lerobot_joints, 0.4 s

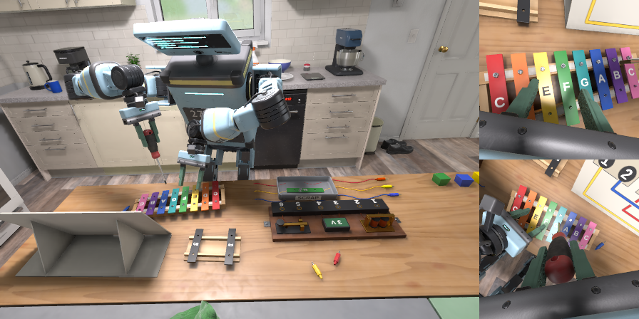R joints 127 34 -82 111 -81 87 21, 460 -83 283, 15 20 -97, 84 -54 2, 32. L joints 122 15 -114 124 49 -77 -60, 434 14 92, 54 -9 -84, -3 -100 9, 60. Torso joints 423. Base. Camera 1067 397 637, -81 -23 -53, -25 97 -5
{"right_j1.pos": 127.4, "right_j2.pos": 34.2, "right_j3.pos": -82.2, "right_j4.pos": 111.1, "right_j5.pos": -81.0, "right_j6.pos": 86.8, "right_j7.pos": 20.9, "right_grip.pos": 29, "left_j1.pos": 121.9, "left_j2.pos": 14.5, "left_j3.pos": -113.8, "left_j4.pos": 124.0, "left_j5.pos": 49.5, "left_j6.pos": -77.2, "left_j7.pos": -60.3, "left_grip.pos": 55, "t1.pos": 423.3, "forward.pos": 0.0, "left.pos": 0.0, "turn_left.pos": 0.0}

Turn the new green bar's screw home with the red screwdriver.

{"right_j1.pos": 126.7, "right_j2.pos": 14.7, "right_j3.pos": -87.0, "right_j4.pos": 91.1, "right_j5.pos": -79.9, "right_j6.pos": 93.8, "right_j7.pos": 16.1, "right_grip.pos": 0, "left_j1.pos": 121.4, "left_j2.pos": 17.1, "left_j3.pos": -121.8, "left_j4.pos": 133.0, "left_j5.pos": 28.3, "left_j6.pos": -79.4, "left_j7.pos": -58.3, "left_grip.pos": 55, "t1.pos": 423.1, "forward.pos": 0.0, "left.pos": 0.0, "turn_left.pos": 0.0}
